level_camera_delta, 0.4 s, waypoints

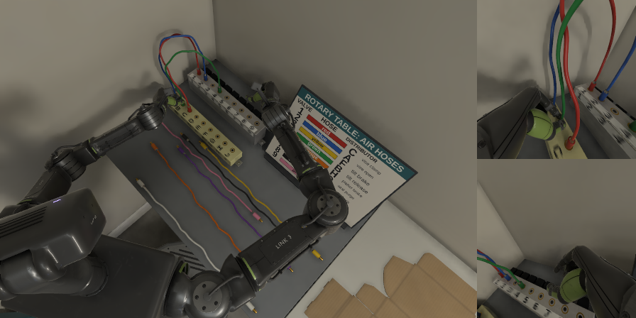R 57 841 634, -58 67 46, 61 -1 79, 13, tips 15 27 124, 15 67 125, 7 44 74, -10 40 66, -22 40 60. L -215 960 688, 56 73 38, 57 -1 -82, 0, tips 18 -35 125, 17 -52 126, 6 -44 63, -10 -42 56, -22 -41 51. Base. Camera 1034, 1 91 42, 100 -1 0

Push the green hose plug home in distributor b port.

R498503490495498492501t500499500i500501500m500500500r500500499l500500500 L501503501497500502500t497500499i499493499m500501507r500501506l500501504 B500500501
